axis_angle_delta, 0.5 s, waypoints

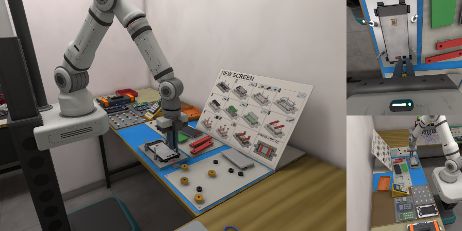R 311 -420 883, 0 1 -100, 100 0 0, 9. Base. Camera -90 -1068 1305, 49 79 -37, 84 -54 -3

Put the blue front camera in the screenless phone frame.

position: 0.0 0.0 -2.2; rotation: -0.97 -0.10 0.24 0.3; gripper: 0.7
base: 0.0 0.0 0.0
